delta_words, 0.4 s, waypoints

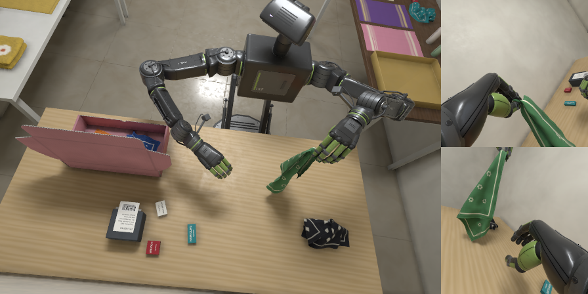R 105 895 333, 55 81 -23, 53 -55 -65, 34, tips 15 23 124, 21 72 125, 4 73 125, -13 75 121, -28 77 109. L 362 645 292, -44 77 -46, 54 64 55, 0, tips 13 -39 124, 22 -49 125, 4 -49 126, -13 -47 121, -28 -49 110. Base. Camera 1082, 9 90 42, 100 -10 0

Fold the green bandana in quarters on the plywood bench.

R right 11 up 2 near 2 tipaway 6 cw 10 tipright 7 open 5t500496501i500502501m500501501r500500500l500500500 L right 3 up 2 away 2 cw 12t506467483i497518491m501511494r500500500l500500500 B500500500
